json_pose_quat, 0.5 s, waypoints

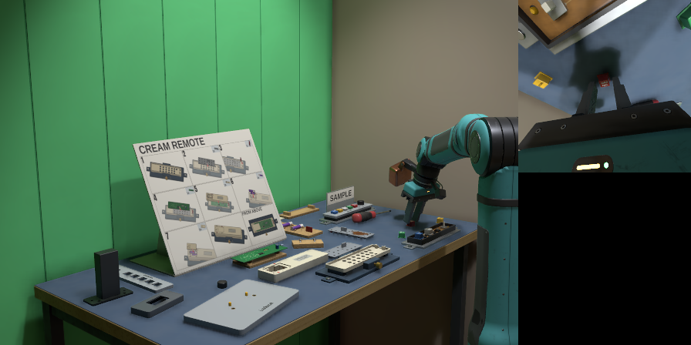R 450 -494 25, 31 -11 -94, 34 94 0, 29. Camera -244 1280 514, 57 -80 -18, -82 -58 -1
{"arm": {"position": [0.450, -0.494, 0.025], "rotation": [0.164, 0.171, 0.971, -0.027], "gripper": 0.029}}

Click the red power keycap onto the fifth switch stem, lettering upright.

{"arm": {"position": [0.449, -0.493, 0.021], "rotation": [0.165, 0.165, 0.972, -0.027], "gripper": 0.000}}
